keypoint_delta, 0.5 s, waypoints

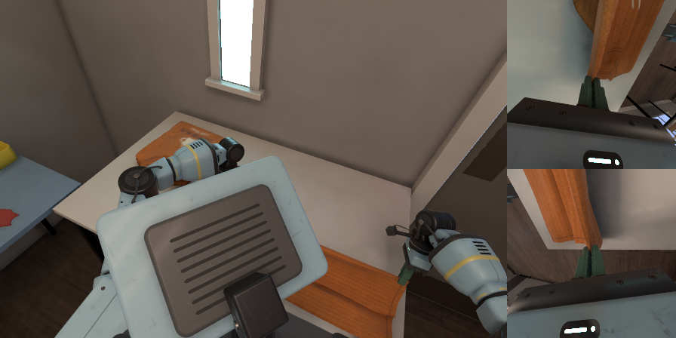R 492 789 355, -15 93 -34, 37 37 85, 4. L -74 789 622, -15 93 -35, -38 -38 -84, 3. Base. Camera 887, 4 70 71, 100 -5 0

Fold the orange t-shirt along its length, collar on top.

R509514522502501504499498497 L510514522501502503497498496 B500500500
